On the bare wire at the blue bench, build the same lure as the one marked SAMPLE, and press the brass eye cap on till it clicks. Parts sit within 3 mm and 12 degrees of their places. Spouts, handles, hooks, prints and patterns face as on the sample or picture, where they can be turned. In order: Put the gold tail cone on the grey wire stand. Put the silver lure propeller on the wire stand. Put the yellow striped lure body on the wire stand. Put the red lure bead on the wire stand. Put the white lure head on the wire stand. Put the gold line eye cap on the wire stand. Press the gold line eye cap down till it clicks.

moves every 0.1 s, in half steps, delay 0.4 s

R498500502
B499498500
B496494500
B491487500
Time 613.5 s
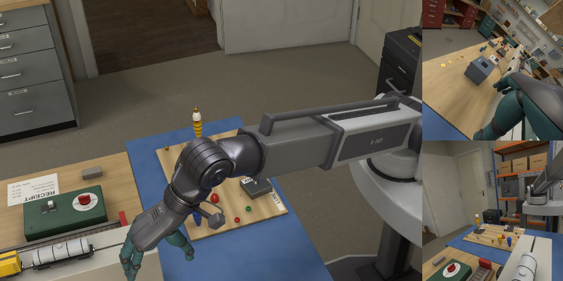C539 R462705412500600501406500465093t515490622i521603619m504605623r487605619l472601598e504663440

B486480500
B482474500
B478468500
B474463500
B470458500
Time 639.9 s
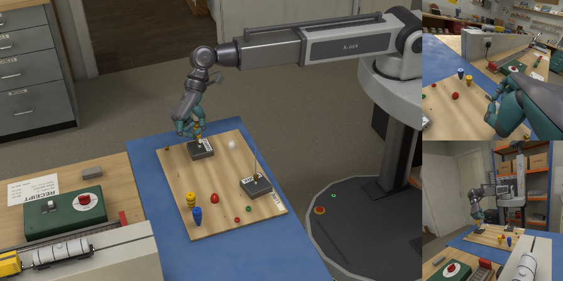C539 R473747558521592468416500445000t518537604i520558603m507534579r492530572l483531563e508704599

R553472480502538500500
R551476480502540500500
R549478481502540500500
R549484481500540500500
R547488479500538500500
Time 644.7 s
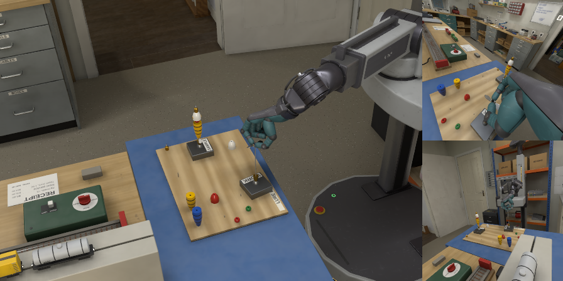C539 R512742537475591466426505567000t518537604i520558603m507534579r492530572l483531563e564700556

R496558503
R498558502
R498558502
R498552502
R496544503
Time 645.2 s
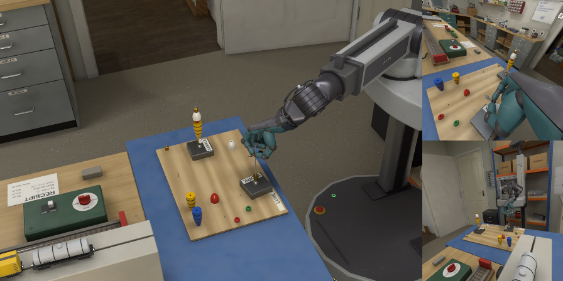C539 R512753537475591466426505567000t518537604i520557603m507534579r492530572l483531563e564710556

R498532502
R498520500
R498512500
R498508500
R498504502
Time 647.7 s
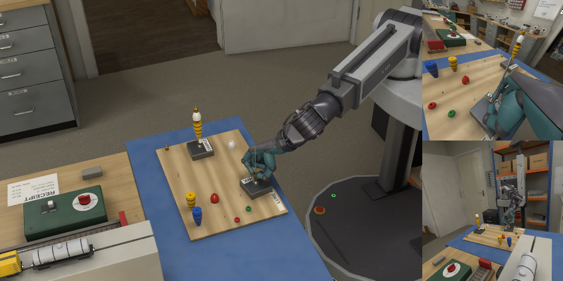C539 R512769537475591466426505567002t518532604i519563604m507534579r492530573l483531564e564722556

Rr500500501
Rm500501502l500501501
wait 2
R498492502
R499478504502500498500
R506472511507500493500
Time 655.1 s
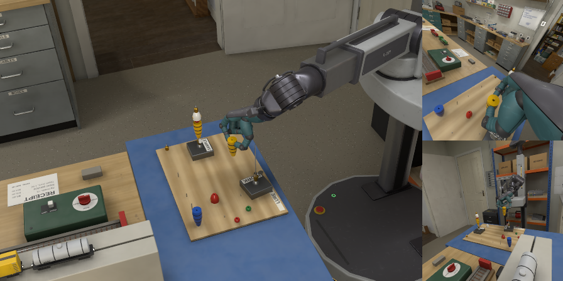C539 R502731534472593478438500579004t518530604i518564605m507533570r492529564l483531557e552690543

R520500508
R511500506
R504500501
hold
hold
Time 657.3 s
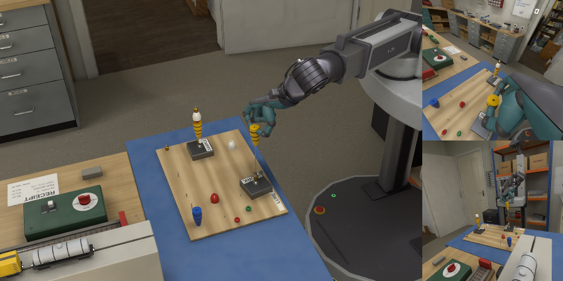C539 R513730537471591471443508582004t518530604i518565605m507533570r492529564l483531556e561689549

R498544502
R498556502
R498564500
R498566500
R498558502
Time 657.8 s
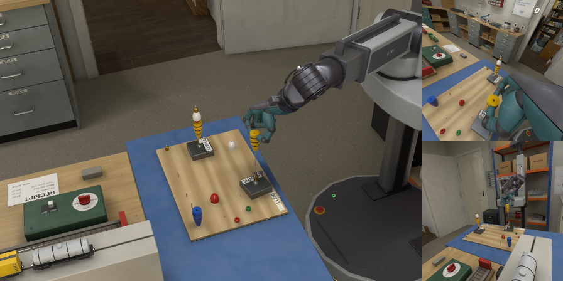C539 R512736537471591471443508582004t518530604i518565605m507533570r492529564l483531556e561695549

R498546502
R498532502
R498522502
R498512502
R496506501
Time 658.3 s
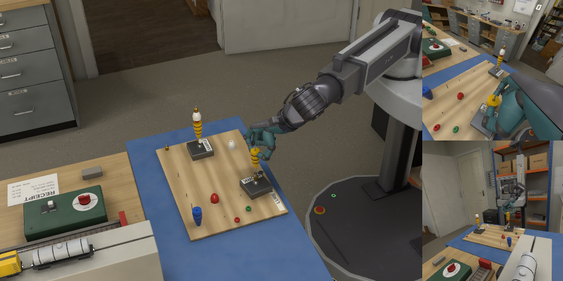C539 R513752537471591471443508582004t518530604i519565605m507533570r492529564l483531556e562707550

hold
R498502502
R498502502t501505497
hold
hold
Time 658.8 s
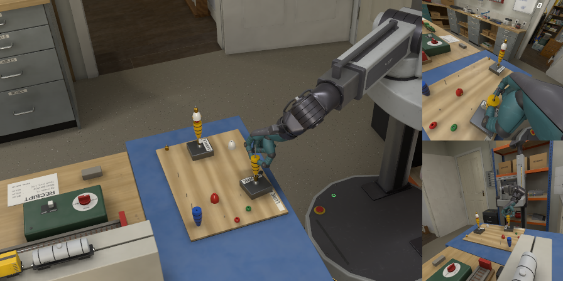C539 R512756537471591471443508582004t518530604i519565605m507533570r492529564l483531556e561710549

Rt500504498i500495498r500500499
Rt500501499i500498499
Rt500499500i500501500r499500500
Rr499500500
Rt500499500i500501500r500500499
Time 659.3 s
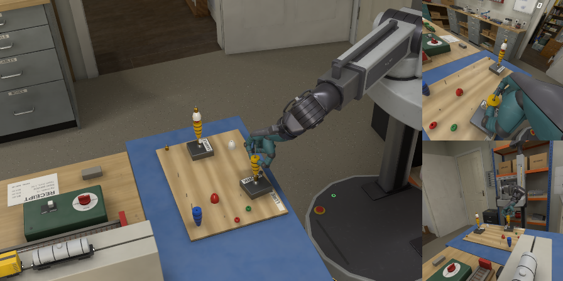C539 R513756537471591471443508582004t518530604i519565605m507533570r492529564l483531556e562710550

Rt500499500i500501500r500500499
Rt500496501i500503500
Rt498493501i499507500m500500505r500500503l500500503
Rt499495500i499505500m500501510r500499505l500500505
Rt499498499m500502511r500502509l500501510
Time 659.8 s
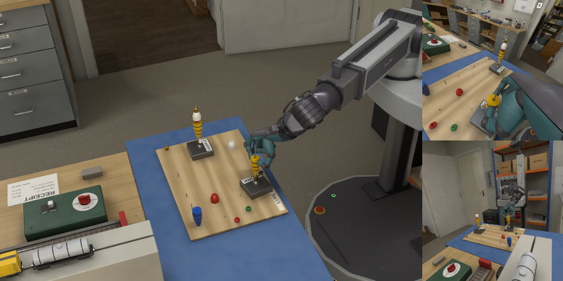C539 R513756537471591471443508582006t518528604i518567605m507533570r492529564l483531557e561710550

Rm500503510l500500506
Rm500503507r500501504l500500506
Rm500502505r499501503l500500504
Rr499501503
R498498502l500501502
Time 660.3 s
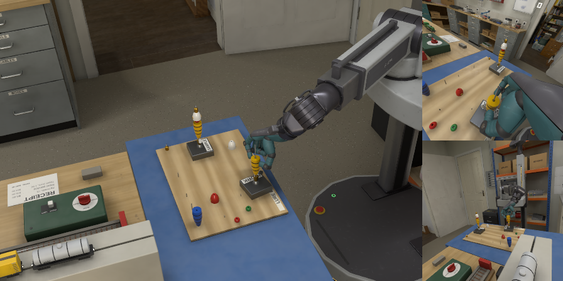C539 R513756537471591471443508582015t517523604i517572605m507534582r492530573l482531565e561710550

R508492509r500501502l500501502
R519484517l500501502
R528478521l500501502
R532480516502500498500
R531496500505502495500
R530516478510502490500
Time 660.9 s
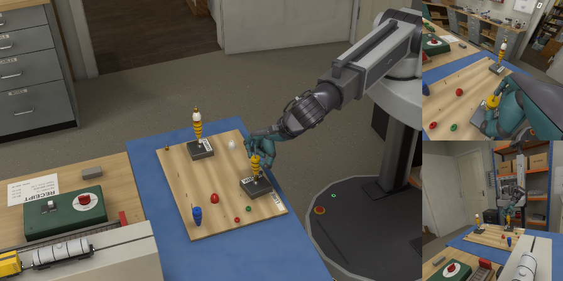C539 R515754539471591471443508582016t517523604i517572605m507536586r491531578l482532569e563709551

R532534453514502487500
R535542436517504485500
R527542430515504485500
R511540431512504488500
R480538435510502488500
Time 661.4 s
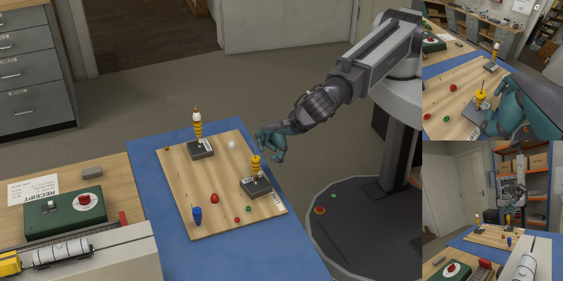C539 R523754538475594476444507583016t517523604i517572605m507536586r491532578l482532570e568709546

R448538441508502490500
R425536447506502491500
R414532455507502493500
R418528465505500495500
R427524471503500495500
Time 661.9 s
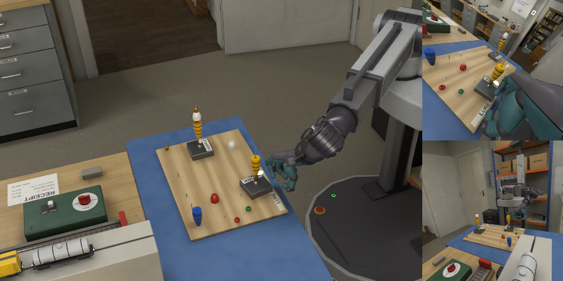C539 R525765520485598488447502585016t517523604i517572605m507536586r491532578l482532570e561716523

R447516479502500498500
R463512487502502498500
R478506494
R487504496
R494502499
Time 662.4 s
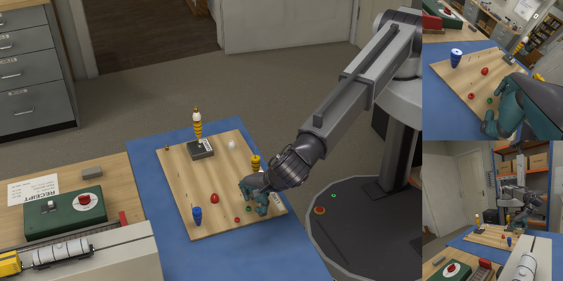C539 R506773510491599494449501586016t517523604i517572605m507536586r491532578l482532570e541722510

R496500499
hold
hold
R498500502
hold
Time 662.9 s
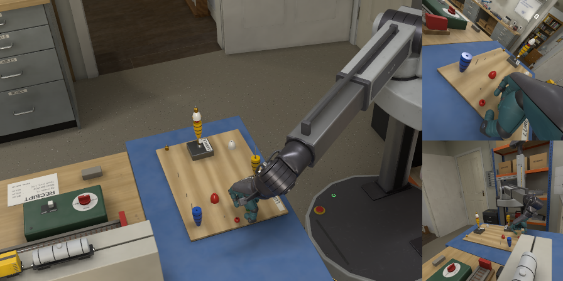C539 R502774508492599494449501586016t517523604i517572605m507536586r491532578l482532570e538723509

R498502500t500501500i500498500
R491512498t500505500i500495500
R484522493
R484528493502500500500t500501500i500499500
R487528494t501502499i501497498m500499498r500499497l501500499
R491520498t501500500i500499500m500500501r500500499l501500501
R496512501i500498500m500500501l500500501
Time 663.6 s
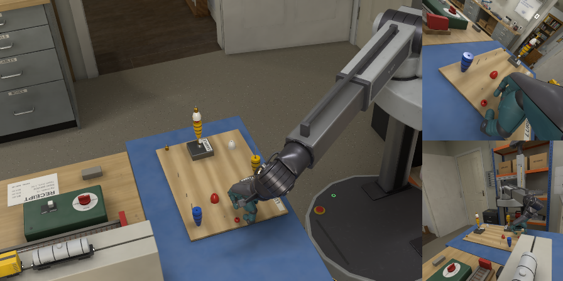C539 R500778507492599494449501586010t517527604i517568606m507536586r491532578l482532570e537725508

R498506502t500502499i500496499m500500499r500499498l501500499
Rt500501500i500501500m499500500r500499500l500501501
hold
Rr500500501
Rt500501500i500499501
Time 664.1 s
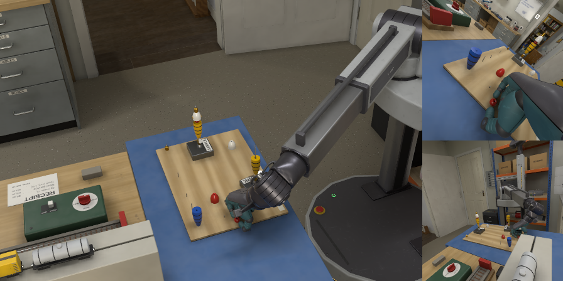C539 R498781507492600495449500586008t518528604i518566605m507536586r491532578l482532570e535729506

Rt500505500i500496500
hold
Rt500504500i501496500
Ri501496500
Rt500502500i501496499
Rt500498500i500499500
Rt500501499i500498499m501500499r500500497l501499499
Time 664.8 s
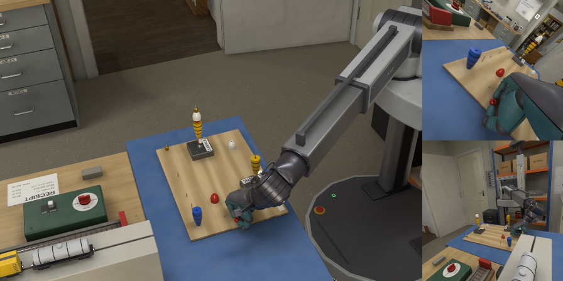C539 R498781507492600495449500586002t518532604i518563604m506536586r491531579l482533571e535729506

Rt500502498i500497498m501498496r500499496l501499496
Rt500504498i500496498r500499496l502499496
Rm500498496r500499496l502499496
Ri501496498m500498496r500499496l502500496
Rt500503499m500498496r500499496l501499496
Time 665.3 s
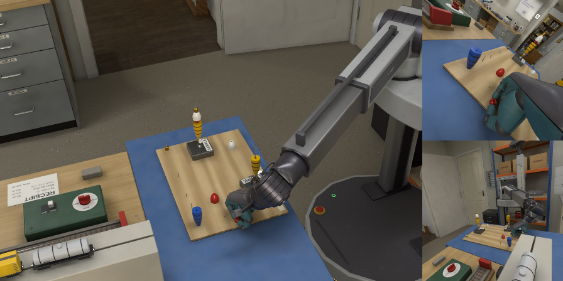C539 R498781507492600495449500586001t518533604i519561604m506536586r491531577l482532570e535729506

R498498500m500499496r500499496l501499496
R498490500m500499496r500499496
R500476502r500499496l500500498
R506456509m500500497r500500496
R512436518
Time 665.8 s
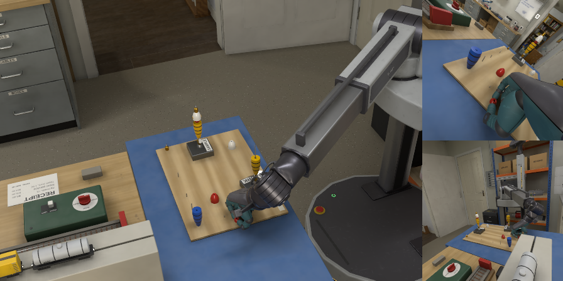C539 R498781507492600495449500586000t518535603i519560604m507532579r492529572l483531563e535729506

R520418531
R527406544m500501498r500500497l501501500
R532400549
R532400551500500500500
R533406557
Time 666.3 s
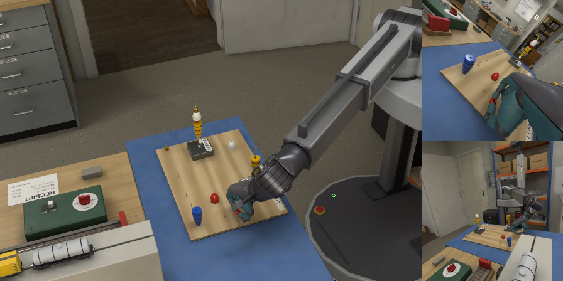C539 R500771509492600495449500586000t518535603i519560604m507532575r492529568l483530560e538718510

R533414565
R528434572500500500500
R522456573
R515476560
R510488545
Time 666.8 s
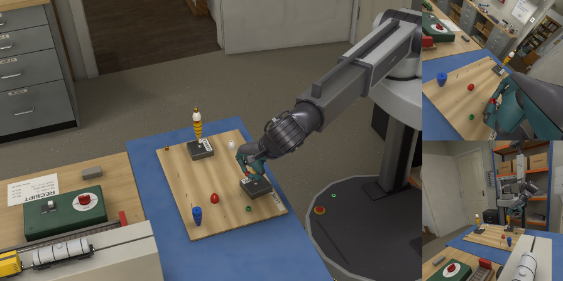C539 R509746522491599494449500586000t518535603i519561604m507533573r492529567l483531559e547697524

R503496528
R501498518
hold
R499500504
R496500503
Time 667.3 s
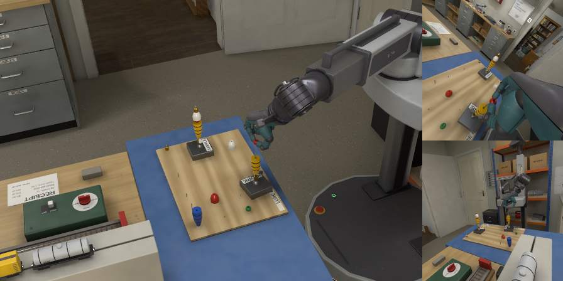C539 R514737537491599494449501586000t518535603i519561604m507533573r492529567l483531559e552692537

hold
hold
hold
hold
R496502499498500500500
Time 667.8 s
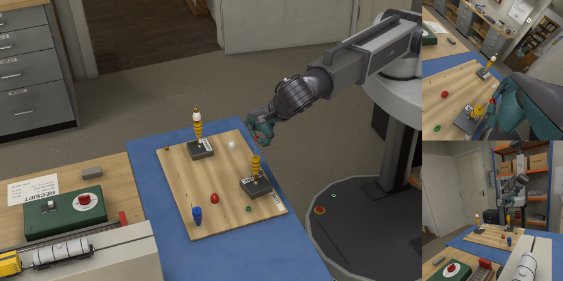C539 R514737538491599494449500586000t518535603i519561604m507533573r492529567l483531559e552692538

R491504498
R492506500498500498500
R492508500498500498500
R494508501498500498500
R496510501
R498512500
R498512500
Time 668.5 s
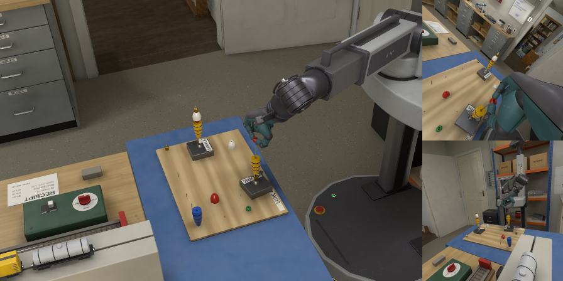C539 R513738538492599493449502586000t518535603i519561604m507533573r492529567l483531559e551692538

R498512502
R498514502
R498522502
R498528500
R498534500
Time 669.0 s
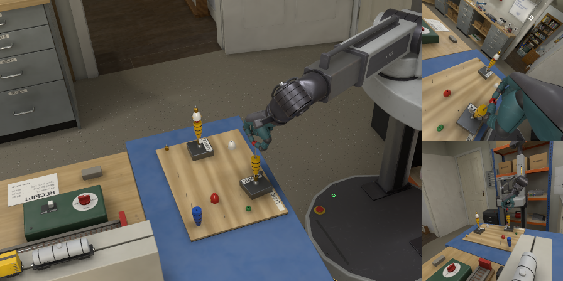C539 R513741538492599492449502586000t518535603i519561604m507533573r492529567l483531559e550695538

R498536500
R498530502
R498520502
R498512502
R498506500
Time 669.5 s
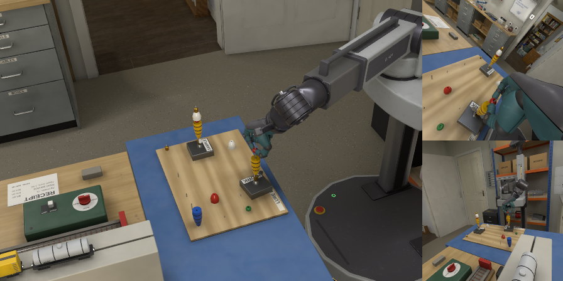C539 R513749537492599492449502586000t518535603i519561604m507533573r492529567l483531559e550701538

hold
hold
hold
Rt500501499i500498499r500500499
Rt501500500i500499500r500500501l501500500
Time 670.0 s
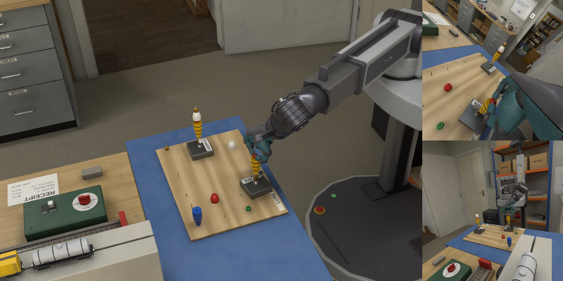C539 R513752537492599492449502586000t518535603i519561604m507533573r492529567l483531559e551704538

Rt500499500i500501500r499500500l499500500
Rr500500499l499500500
Rt499498500i500501500r500500499l501500500
Ri500501500l501500500
Rt499494501i499505500m500500501r500500501l501500501
Rt500492500i499508500m500501507r500500504l499501504
Rt500492501i499508501m500502510r500500505l499501506
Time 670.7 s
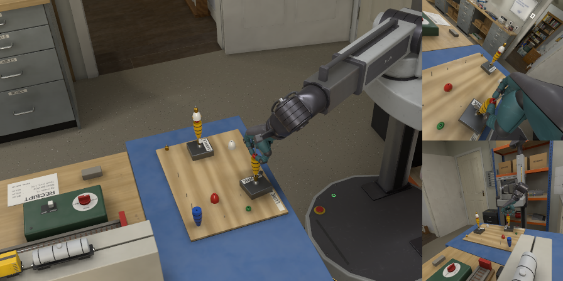C539 R513752537492599492449503586000t518534604i519562604m507533573r492529567l482531558e551704538

Rm499502510r500500505l500500504
Rt499498500m499502507r499502507l500501508
Rl500501507
Rm500501502r499501503l500501502
Rr500501501l500500502
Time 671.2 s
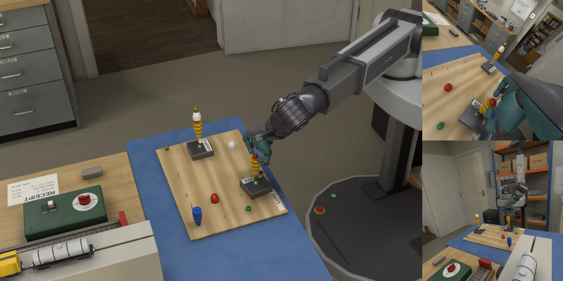C539 R513752537492599492449503586012t518525604i518571605m507534581r492529571l482532563e551704538

Rl500500502
Rr500501501l500500502
R503496506
R515486514l500500501
R522478520
R521476525500496500500
R506484531498490502500
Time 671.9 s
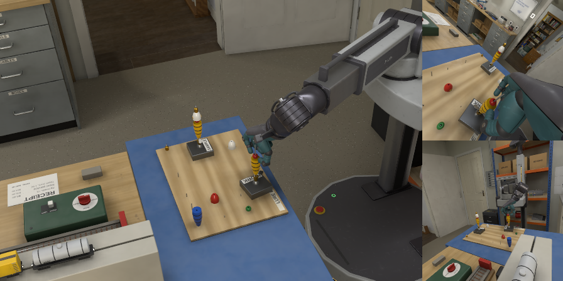C539 R513752537492599492449503586015t517524604i518572605m506536586r491531578l482532570e551703538

R483494542498484502500
R463502554497476505500
R450506568497468505500
R445506575495464507500
R443506578495464507500
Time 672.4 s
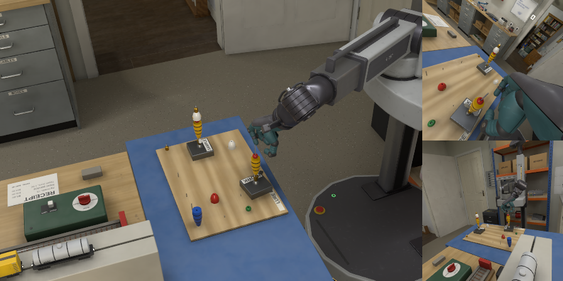C539 R517747543491599491445503583015t517524604i518572605m506536586r491532578l482532570e555700547

R443506578495464507500
R444508580495464507500
R444506580493464505500
R443506578493464505500
R449510573493462505500
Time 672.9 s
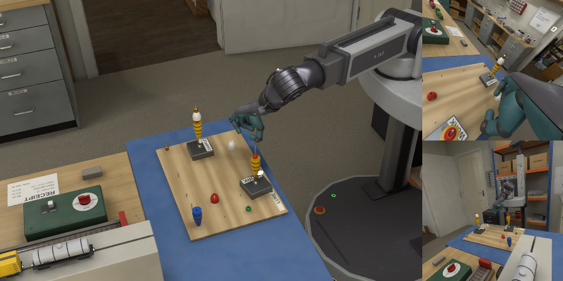C539 R504749561491598485423503564015t517524604i518572605m506536586r491532579l482532570e551702571

R459516563493462505500
R469520553493464503500
R480524543493464503500
R488526533493464503500
R497530525492464501500
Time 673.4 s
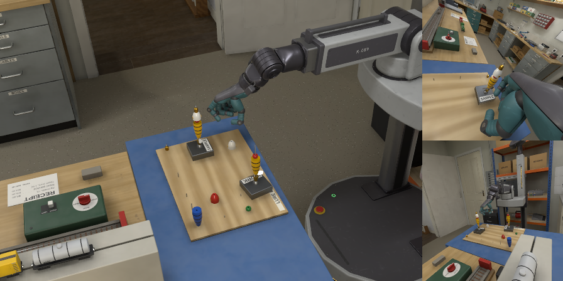C539 R491751579493597476406502535015t517524604i518572605m506536586r491532579l482532570e544705597

R501534518492464501500
R505536515492464501500
R510538510492464500500
R514538508492462500500
R515536503494464499500
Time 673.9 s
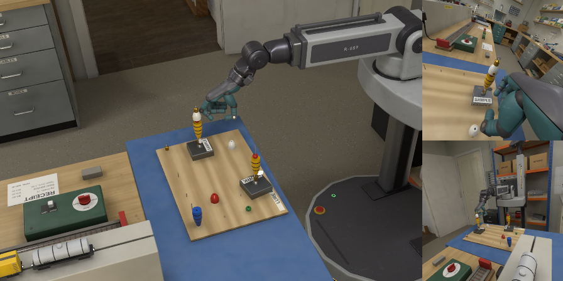C539 R488757588501595468400501503015t517524604i518572605m506536586r491532579l482532570e540712613

R514534501494468499500
R512528500495474497500
R508522500496482499500
R504514501498488498500
R504508499
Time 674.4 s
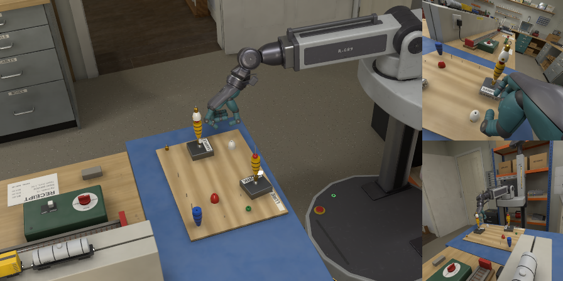C539 R492767590511593464404500471015t517524604i518572605m506536586r491532579l482532570e536721623

R502504500500496498500
hold
hold
hold
R502510491
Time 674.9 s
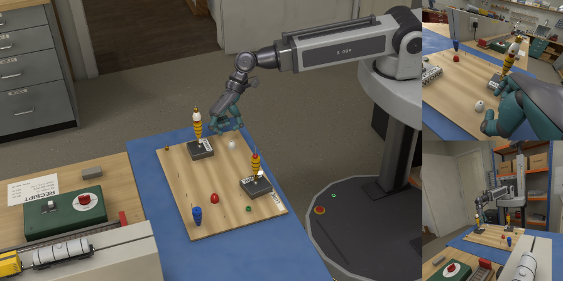C539 R495771589517591463409500459015t517524604i518572605m506536586r491532578l482532570e534724625

R505522485
R510532478
R510534478
R509532482
R504526487
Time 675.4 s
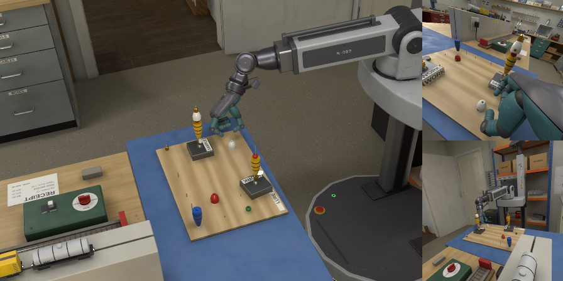C539 R495773588517591463409501458015t517524604i518572605m506536586r491532579l482532570e535726623

R501518494
R500512498
hold
hold
Ri499500500
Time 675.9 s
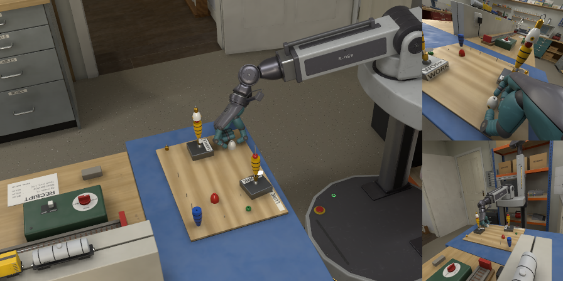C539 R497780584517591463409501458015t517524604i518572605m506536586r491532579l482532570e536731620

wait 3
R496502501t501504500i501497500
Rt501505500i501495500
R496502501
Rt500503500i500495500
Ri500495500
Rt500502500
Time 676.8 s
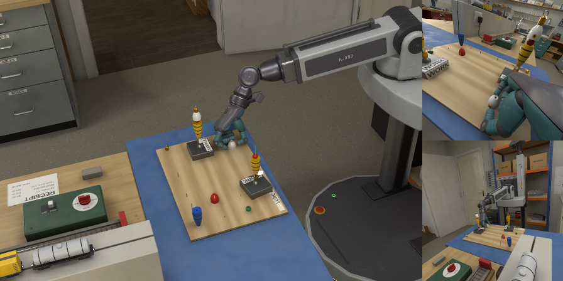C539 R497781584517591463409500458011t517527604i518570605m506536586r491532579l482532570e536732620

Rt500501500i500499500
Rt500500499i500498499r500499499l501500500
R498500500t500502498i501495497m500499496r500499496l501500497
R498490500t500503498m500498496l502499496
R498478500i501495498m500498496r500499496
R498460498500502500500t500502499i500497499m500498496r500499496l501499496
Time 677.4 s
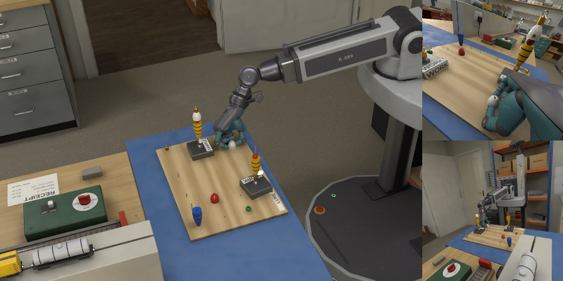C539 R497781584517591463409500458006t517530604i518566605m506536586r491532578l482532570e536732620

R499448492500504500500i500498500m500499496r500499496
R497442474498512500500r500499496
R493442454498522500500t500501499m500500498r500499496
R490436437500532500500
R490430427500536500500
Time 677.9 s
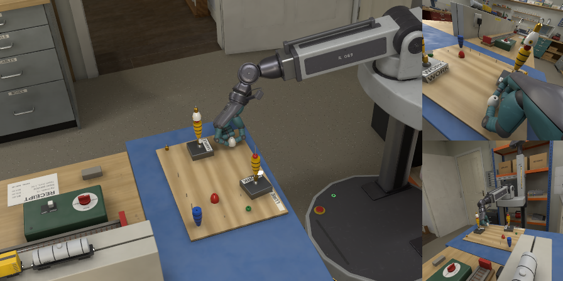C539 R497775584517591463409501459004t518530604i518564605m506533580r492530574l483531565e537726619

R496432425498538500500t500502499i501496498m500500499r500500498l501501500
R501438431498538500500i501495498m500500498r500500497l501501499
R509446437498538500500t500503499m500500497l501501498
R516454444498538500500i501494497m500499496r500500496l501500498
R525460449500540500500t500504498m500499496r500499496l501500497
